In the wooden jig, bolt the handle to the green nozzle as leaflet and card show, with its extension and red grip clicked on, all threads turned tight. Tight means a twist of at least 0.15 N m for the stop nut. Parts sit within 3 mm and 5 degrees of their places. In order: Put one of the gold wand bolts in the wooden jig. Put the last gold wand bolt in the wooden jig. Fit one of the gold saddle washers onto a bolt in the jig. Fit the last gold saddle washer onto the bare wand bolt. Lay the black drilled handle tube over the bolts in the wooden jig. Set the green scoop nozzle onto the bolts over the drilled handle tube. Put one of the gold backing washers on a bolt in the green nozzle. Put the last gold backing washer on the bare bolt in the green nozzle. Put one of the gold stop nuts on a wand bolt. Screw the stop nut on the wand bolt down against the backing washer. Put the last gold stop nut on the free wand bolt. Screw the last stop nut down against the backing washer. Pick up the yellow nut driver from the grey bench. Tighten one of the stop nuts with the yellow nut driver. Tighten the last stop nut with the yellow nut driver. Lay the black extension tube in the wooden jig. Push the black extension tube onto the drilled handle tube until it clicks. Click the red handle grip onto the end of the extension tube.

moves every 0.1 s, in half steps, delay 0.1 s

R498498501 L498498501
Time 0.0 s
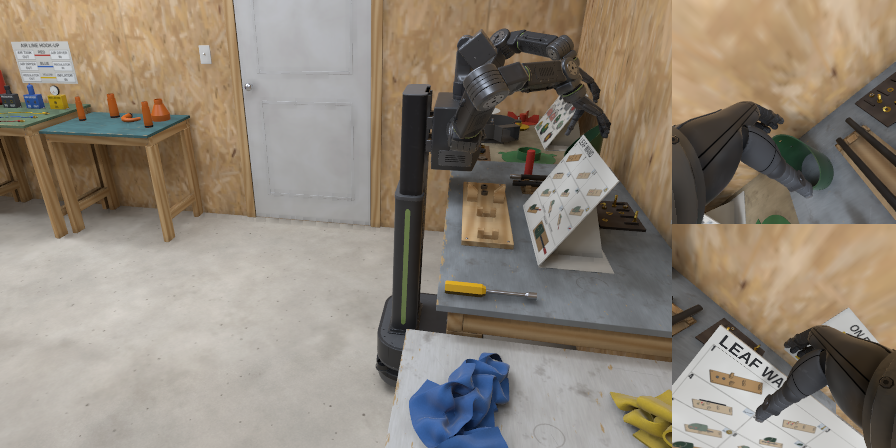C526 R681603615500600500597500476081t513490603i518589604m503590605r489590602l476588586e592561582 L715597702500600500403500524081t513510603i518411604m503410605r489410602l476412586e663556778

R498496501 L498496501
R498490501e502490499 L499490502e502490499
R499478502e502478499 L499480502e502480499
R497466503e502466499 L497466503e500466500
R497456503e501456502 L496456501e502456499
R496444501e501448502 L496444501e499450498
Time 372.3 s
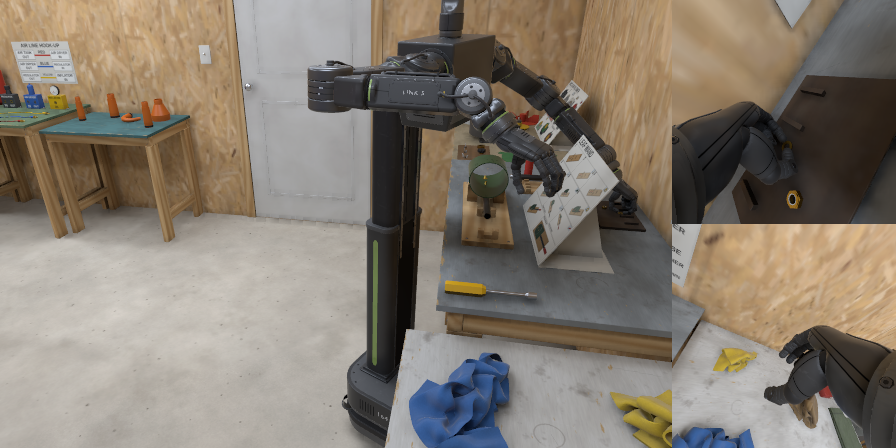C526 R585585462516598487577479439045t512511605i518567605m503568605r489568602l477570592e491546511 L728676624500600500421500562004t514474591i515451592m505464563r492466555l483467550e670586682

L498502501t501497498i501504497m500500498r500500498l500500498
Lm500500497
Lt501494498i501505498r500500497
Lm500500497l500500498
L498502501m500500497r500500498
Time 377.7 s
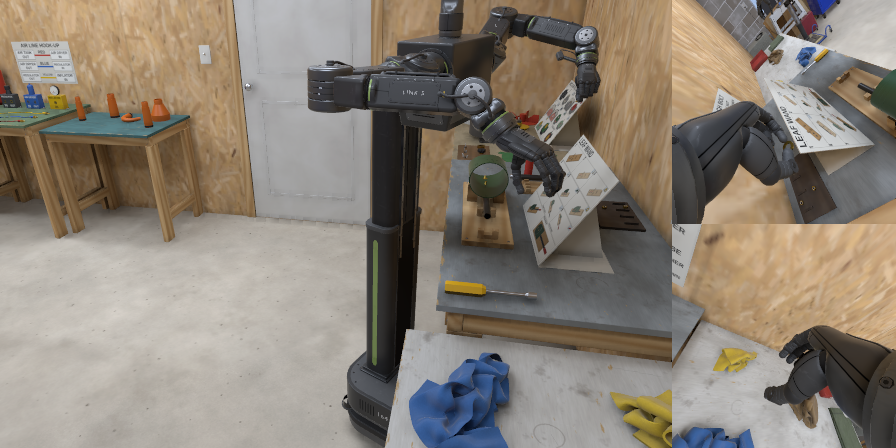C526 R585585462516598487577479439045t512511605i518567605m503568605r489568602l477570592e491546511 L687588647500600500523500597005t515474591i516452592m505463556r491465550l482466545e641532717

B493497500
B480491500
B467485499
B456481499
L479492503 B449478499
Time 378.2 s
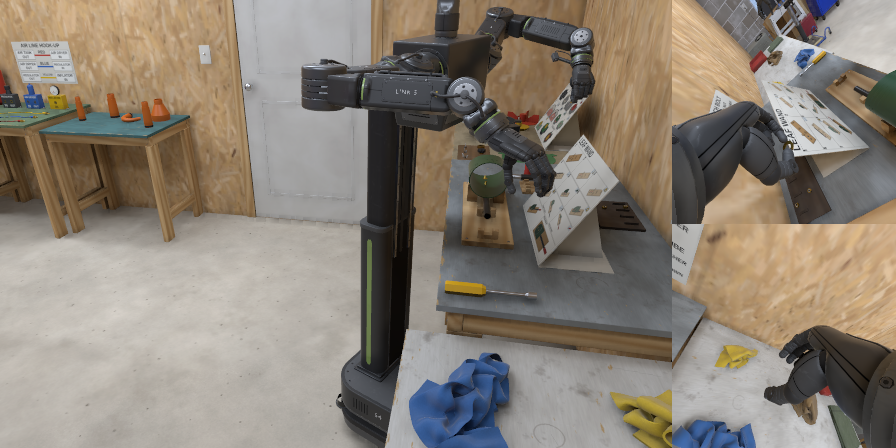C526 R579585464515598487577480439045t512511605i518567605m503568605r489568602l477570592e482546514 L681588649499600500523500597005t514475591i516452592m505463557r491466551l482466546e632532719

B446476499
B448477499
B454480499
B464485499
B476490500
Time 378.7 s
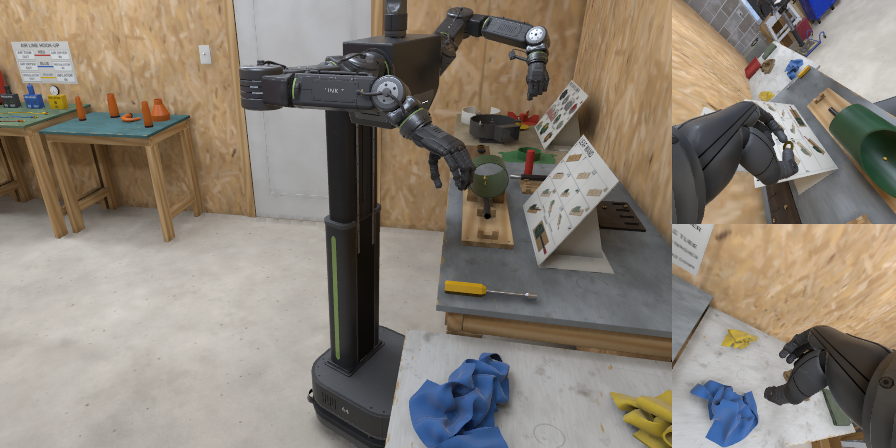C526 R546585472517598487576479439045t512511605i518567605m503568605r489568602l477570592e454546521 L649587657500600500524500597005t515475591i516452592m505463557r491466551l482466546e604532726

hold
hold
hold
hold
hold
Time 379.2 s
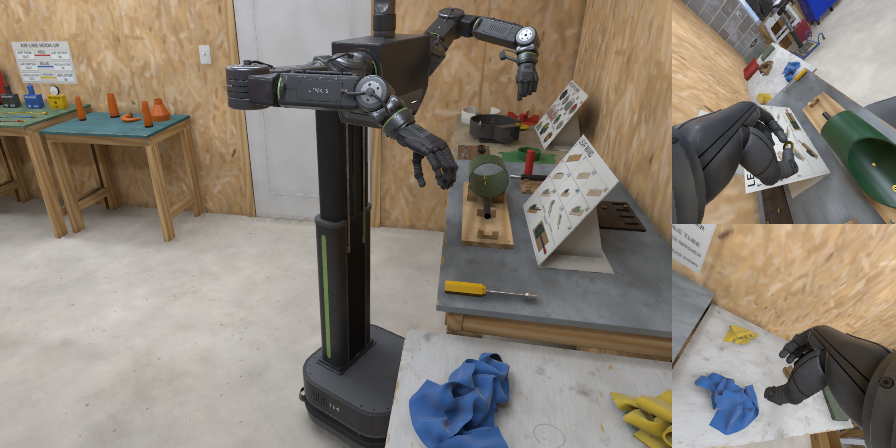C526 R542585473516598487577479439045t512511605i518567605m503568605r489568602l477570592e448546523 L645588658500600500524500597005t515475591i516452592m505463557r491466551l482466546e598532728

hold
B499500501
B495498511
B487494528
B479490545
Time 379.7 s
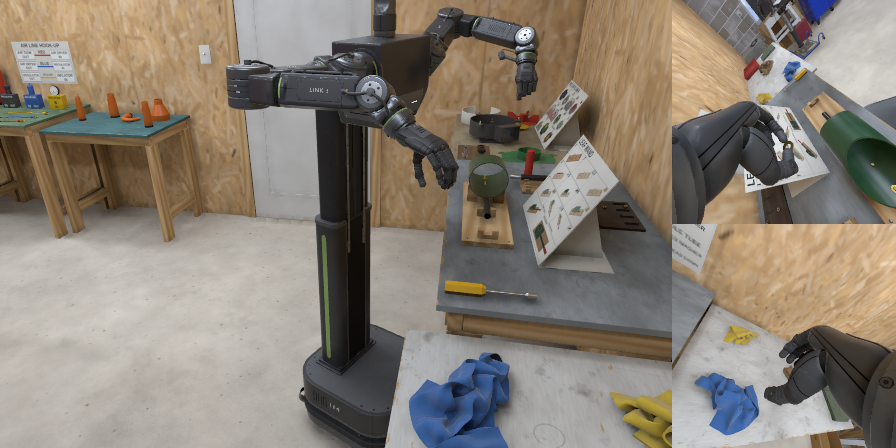C526 R542585474516598487577479440045t512511605i518567605m503568605r489568602l477570592e448546522 L643587660500600500522500597005t515475591i516452592m505463557r491466551l482466546e596532729

B475488554
B475488554
B478491545
B486494529
hold
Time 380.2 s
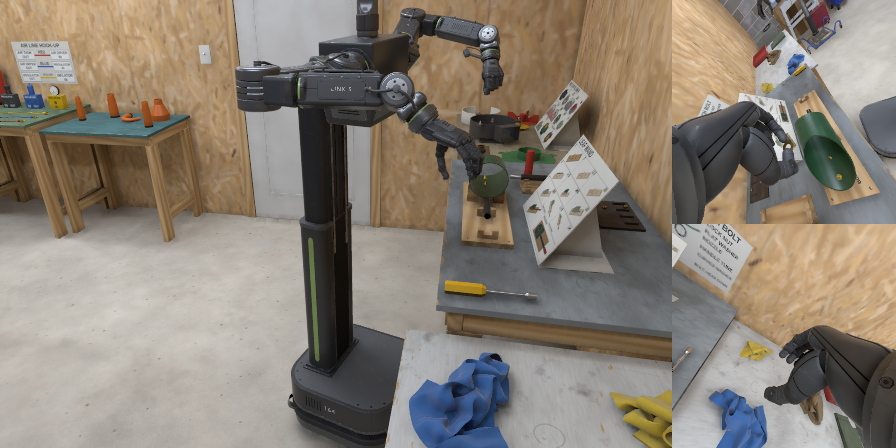C526 R555584483519598490587479455045t512511605i518567605m503568605r489568602l477570592e455546514 L622587685501600500505500600005t515475591i516452592m505463557r491466551l482466546e564532744

hold
hold
hold
hold
hold
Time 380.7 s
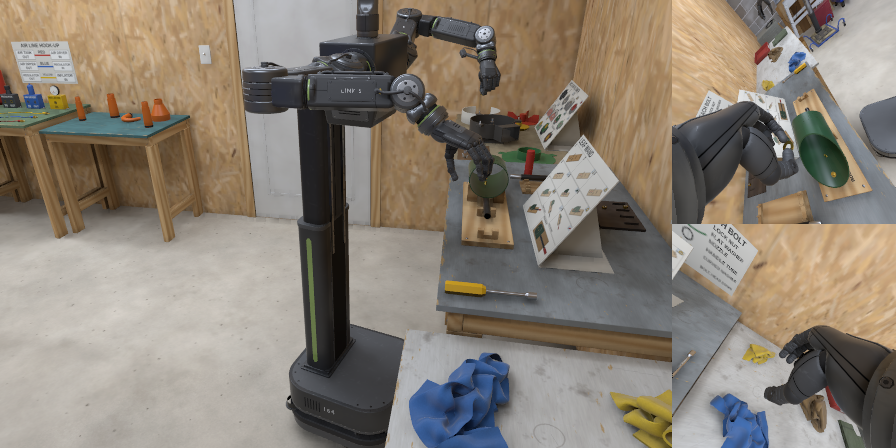C526 R560585483518598491588480456045t512511605i518567605m503568605r489568602l477570592e457546513 L622588686500600500503500600005t514475591i516452592m505463557r491466551l482466546e561532745

hold
hold
hold
hold
hold
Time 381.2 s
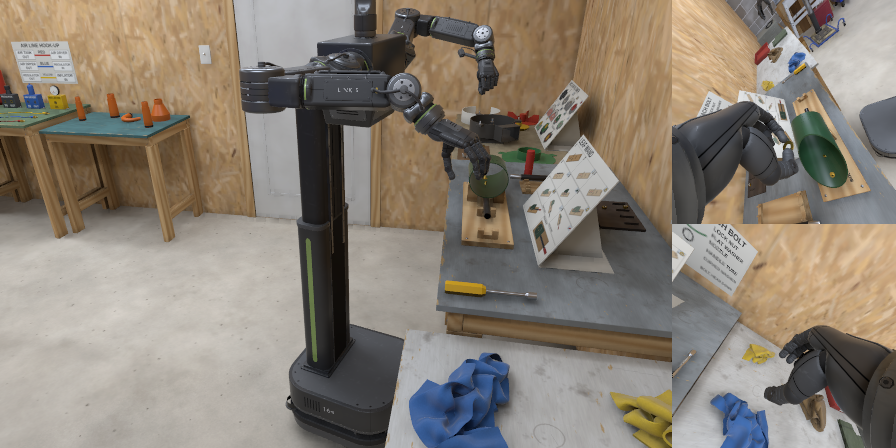C526 R559585484519598491587479456045t512511605i518567605m503568605r489568602l477570592e457546513 L621587686500600500503500600005t514475591i516452592m505463557r491466551l482466546e561532745

hold
hold
L500502500500502500500
L509512494500506500500
L521530486500510500500e539510492
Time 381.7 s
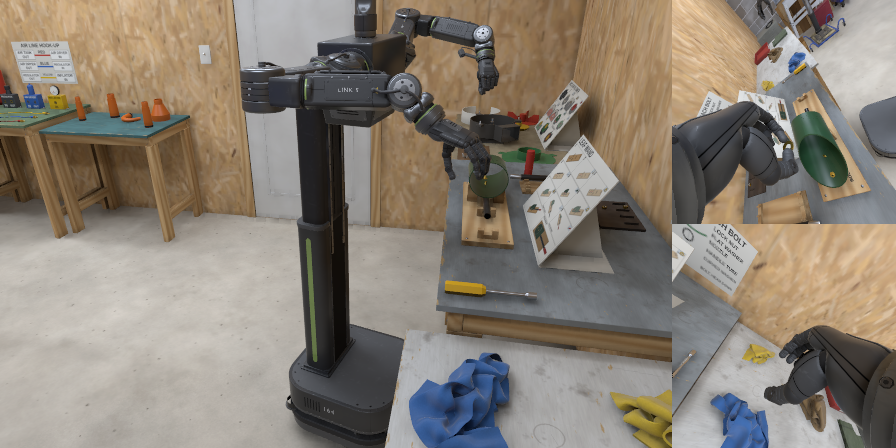C526 R558585484519598491587479456045t512511605i518567605m503568605r489568602l477570592e457546513 L621588686500600500503500600005t514475591i516452592m505463557r491466551l482466546e561532745

L533552475500516500500e562516486
L539572467500520500500e577528480
L539592461500524498500e587550476
L535610458500522498500e582568475
L525624461500520498500e568582476
